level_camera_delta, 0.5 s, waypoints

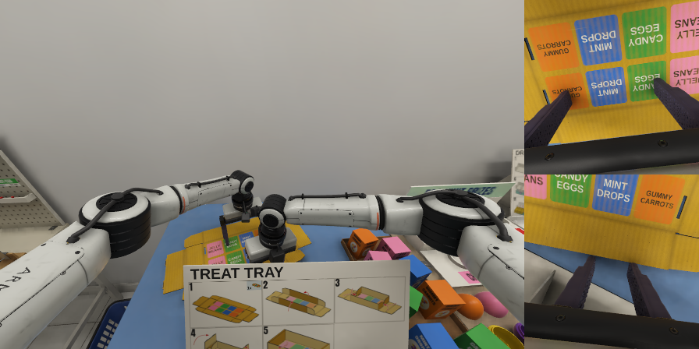R 17 544 279, -4 100 -5, 93 6 38, 50. L -65 561 438, -1 100 3, -94 0 -34, 128. Base. Camera 1376, 0 54 84, 100 0 0

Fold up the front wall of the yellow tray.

R483479546507505496501 L504521489497500499501 B500500500
